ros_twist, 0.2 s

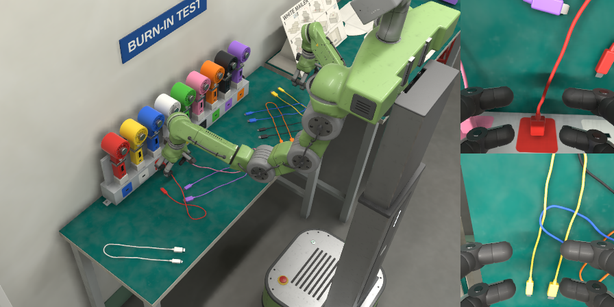R 431 -344 109, 0 0 -100, 1 100 0, 37, tips 18 -27 130, 18 26 130, -18 26 130, -18 -27 130. L 586 317 56, 23 -2 -97, 0 100 -2, 38, tips 18 27 131, 18 -27 130, -18 -27 130, -18 27 130. Base. Camera -351 1248 1531, 40 -55 -73, -79 -61 3

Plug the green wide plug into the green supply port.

right_twist: {linear: {x: -0.003, y: 0.000, z: 0.001}, angular: {x: 0.00, y: 0.00, z: 0.00}}
right_gripper: {position: 0.038}
right_thumb: {thumb_x: 0.000, thumb_y: 0.000, thumb_z: 0.000}
right_index: {index_x: 0.000, index_y: 0.000, index_z: 0.000}
right_middle: {middle_x: 0.000, middle_y: 0.000, middle_z: 0.000}
right_ring: {ring_x: 0.000, ring_y: 0.000, ring_z: 0.000}
left_twist: {linear: {x: -0.218, y: -0.059, z: 0.061}, angular: {x: -0.01, y: 0.11, z: 0.17}}
left_gripper: {position: 0.038}
left_thumb: {thumb_x: 0.000, thumb_y: 0.000, thumb_z: 0.000}
left_index: {index_x: 0.000, index_y: 0.000, index_z: 0.000}
left_middle: {middle_x: 0.000, middle_y: 0.000, middle_z: 0.000}
left_ring: {ring_x: 0.000, ring_y: 0.000, ring_z: 0.000}
cmd_vel: {linear: {x: 0.000, y: 0.000}, angular: {z: 0.00}}
